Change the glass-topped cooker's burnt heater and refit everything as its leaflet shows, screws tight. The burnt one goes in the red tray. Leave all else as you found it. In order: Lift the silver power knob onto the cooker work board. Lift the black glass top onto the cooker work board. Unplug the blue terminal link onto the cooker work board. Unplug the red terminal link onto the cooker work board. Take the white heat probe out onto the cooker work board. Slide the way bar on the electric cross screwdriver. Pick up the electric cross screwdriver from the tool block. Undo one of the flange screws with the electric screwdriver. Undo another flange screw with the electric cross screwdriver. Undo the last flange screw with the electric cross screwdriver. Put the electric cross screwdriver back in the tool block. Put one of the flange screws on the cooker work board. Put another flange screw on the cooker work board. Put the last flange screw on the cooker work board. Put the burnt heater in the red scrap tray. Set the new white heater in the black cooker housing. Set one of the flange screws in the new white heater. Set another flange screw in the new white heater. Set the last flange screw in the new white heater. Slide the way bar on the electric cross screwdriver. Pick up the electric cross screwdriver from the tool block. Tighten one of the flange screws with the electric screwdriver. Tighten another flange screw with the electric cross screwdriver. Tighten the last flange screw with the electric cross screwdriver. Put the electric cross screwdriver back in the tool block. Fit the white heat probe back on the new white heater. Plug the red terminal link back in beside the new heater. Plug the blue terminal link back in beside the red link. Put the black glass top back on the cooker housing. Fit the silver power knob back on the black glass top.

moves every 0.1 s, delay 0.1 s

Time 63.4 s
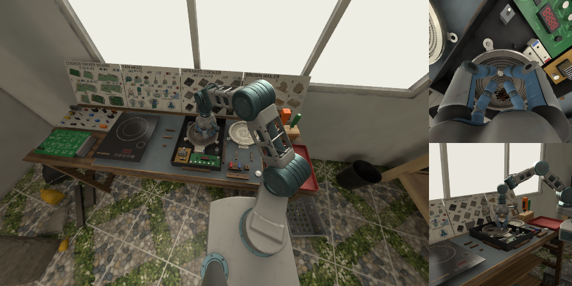C555 R488671385500600500401500512025t500477656i521500655m500521655r479500655e528570336 E503555

R500511500t500499501i501500501m500501501r499500501
R500504500t500503499i496500499m500496499r504500499
Rt500496502i507500503m500507503r493500503
Rt500501502i501500503m500501503r499500503
hold
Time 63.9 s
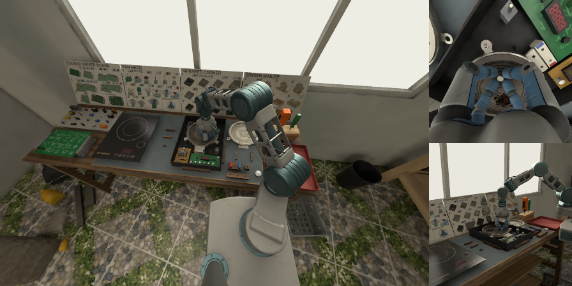C555 R488675385500600500401500512024t500477657i521500656m500521656r479500656e527572337 E503555

Rt500503500i498500501m500498501r502500501
Rt500505500i496500500m500496500r504500500
Rt500505500i495500500m500495500r505500500
Rt500504500i495500500r505500500
Rt500505500i495500500m500495500r505500500
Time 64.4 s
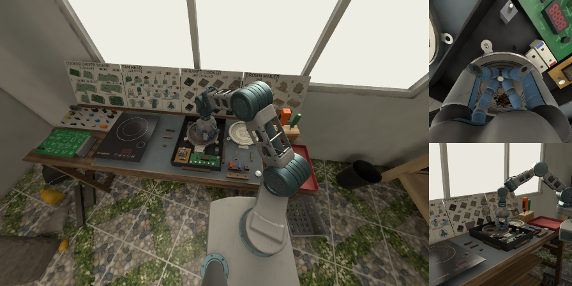C555 R488674385500600500401500512014t500483657i516500657m500517657r484500657e527572337 E503555

Rt500505500i499500500m500498500r505500500
Rt500501500i498500499m500498499r502500499
R500501500t500511493i481500489m500481489r518500489
Rt500521485i465500476m500466476r533500476
Rt500524483i462500471m500463471r537500471
